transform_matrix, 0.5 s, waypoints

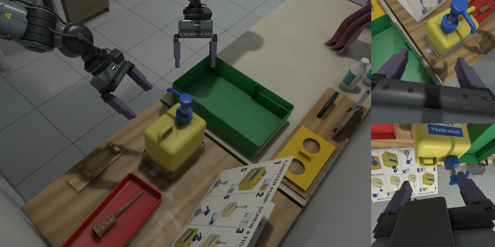R 413 -232 267, 63 36 -69, -49 87 0, 94. L 395 -15 258, 52 -38 -76, -59 -81 0, 94. Base. Camera 849 -504 887, -40 42 -82, 65 75 7
right matrix: -0.603 -0.495 0.626 0.413 -0.342 0.869 0.358 -0.232 -0.721 0.002 -0.693 0.267; gripper: 0.094
left matrix: 0.619 -0.586 0.523 0.395 -0.448 -0.810 -0.378 -0.015 0.645 0.000 -0.764 0.258; gripper: 0.094
base: 0.000 0.000 0.000

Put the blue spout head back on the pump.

right matrix: -0.604 -0.494 0.625 0.409 -0.341 0.869 0.358 -0.243 -0.720 0.003 -0.694 0.264
left matrix: 0.624 -0.578 0.526 0.395 -0.439 -0.816 -0.376 -0.014 0.646 0.004 -0.763 0.258
